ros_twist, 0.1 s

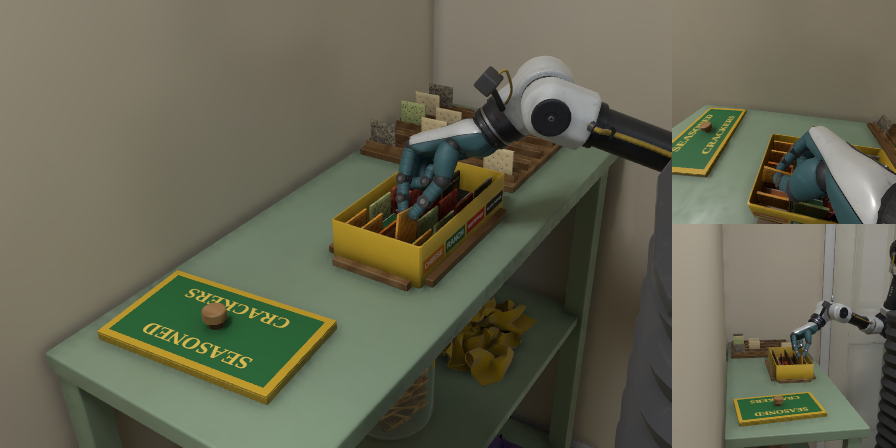R 433 -232 89, 25 52 -82, 92 -39 3, 0, tips 15 39 124, 16 54 125, 6 45 62, -10 43 56, -22 41 51. Base. Camera 186 629 589, 33 -80 -50, -93 -35 -5

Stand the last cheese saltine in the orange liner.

twist: {linear: {x: 0.008, y: -0.009, z: -0.002}, angular: {x: 0.00, y: 0.00, z: 0.00}}
gripper: {position: 0.000}
thumb: {thumb_x: 0.000, thumb_y: 0.000, thumb_z: 0.000}
index: {index_x: 0.000, index_y: 0.000, index_z: 0.000}
middle: {middle_x: 0.000, middle_y: 0.000, middle_z: 0.000}
ring: {ring_x: 0.000, ring_y: 0.000, ring_z: 0.000}
little: {little_x: 0.000, little_y: 0.000, little_z: 0.000}
cmd_vel: {linear: {x: 0.000, y: 0.000}, angular: {z: 0.00}}
